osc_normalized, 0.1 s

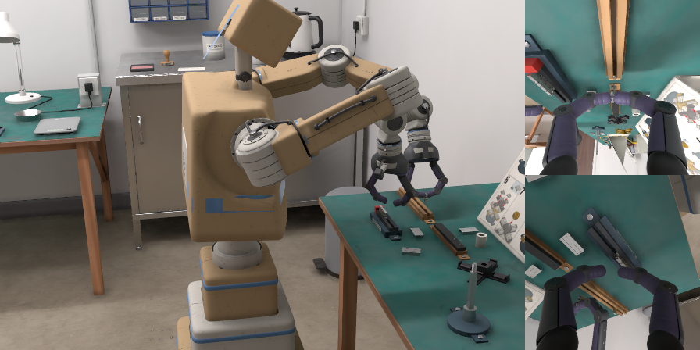R 392 -29 63, 9 10 -99, -76 64 0, 15, tips 0 -17 132, 0 15 131. L 499 -3 59, 0 -45 -89, 100 0 0, 0, tips 0 9 129, 0 -8 130. Base. Camera -156 -1520 729, 14 93 -35, 99 -16 -2

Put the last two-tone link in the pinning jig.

[0.081, -0.102, 0.000, 0.040, -0.038, 0.002, 0.79, 0.000, 0.000, 0.000, 0.000, 0.000, 0.000, -0.062, -0.027, 0.003, 0.000, 0.000, 0.000, 1.00, 0.000, 0.000, 0.000, 0.000, 0.000, 0.000, 0.000, 0.000, 0.000]
